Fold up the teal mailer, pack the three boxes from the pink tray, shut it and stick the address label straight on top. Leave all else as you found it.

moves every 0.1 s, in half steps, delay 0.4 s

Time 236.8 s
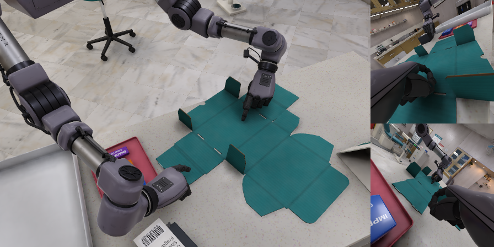C549 R484672338526595518559470575000t533578595i526610622m505541564r489537559l473536555e409617368 L545683422482598493527512596000t532422594i526390621m505460564r489463559l473464555e492622480

R465542473485500517500
R481538486489500512500 Li499514504
R491534497
R498522501
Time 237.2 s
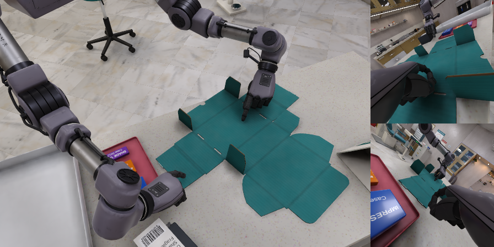C549 R479675333520597513561477576000t533578595i526610622m505541564r489537559l473536555e408617367 L545683422482598493527512596000t532422594i526390621m505460564r489463559l473464555e492622480

R503512505
R506506508502500499500
R507506510
R508506512502500499500
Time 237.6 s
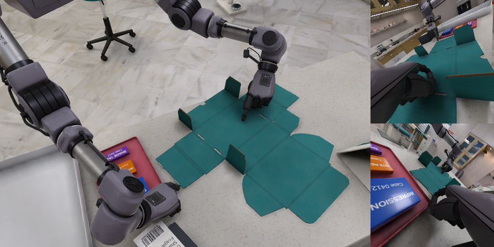C549 R476683330514599507562486577000t533578595i526610622m505541564r489537559l473536555e410615366 L545683422482598493527512596000t532422594i526390621m505460564r489463559l473464555e492622480

R508506512502500499500
R507506510i500501499
R506508508
Ri500504498
